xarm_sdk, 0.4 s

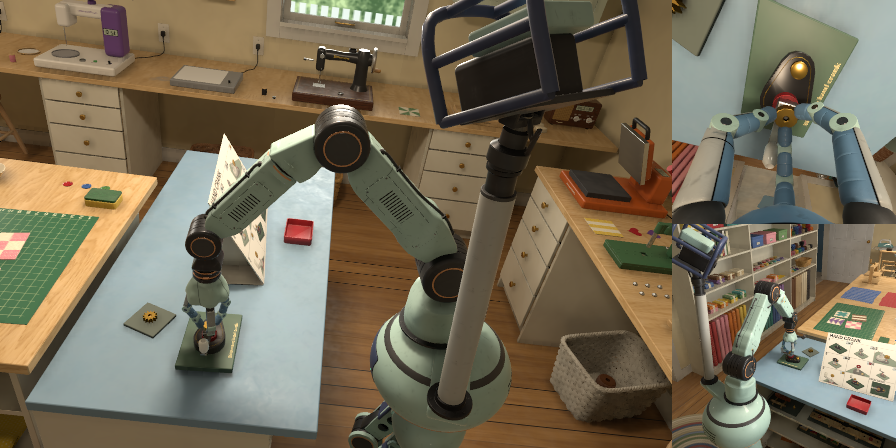R 475 146 82, -1 0 -100, -100 -8 1, 21, tips 0 -18 146, 20 11 147, -12 8 145. Base. Camera 76 924 958, 15 -82 -55, -96 -25 12
arm.set_servo_cartesian([474.7, 146.4, 82.5, 179.4, -0.2, -85.7])
arm.set_gripper_position(124)
arm.move_thumb(0.0, -18.0, 145.8)
arm.move_index(19.8, 10.6, 146.7)
arm.move_middle(-12.1, 8.2, 144.8)
base.move(0.0, 0.0, 0.0)

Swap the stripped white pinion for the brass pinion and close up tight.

arm.set_servo_cartesian([475.2, 145.1, 82.4, 179.4, -0.1, -84.5])
arm.set_gripper_position(34)
arm.move_thumb(0.0, -2.9, 138.1)
arm.move_index(2.5, -10.9, 133.4)
arm.move_middle(2.9, 7.2, 137.8)
base.move(0.1, 0.1, 0.0)
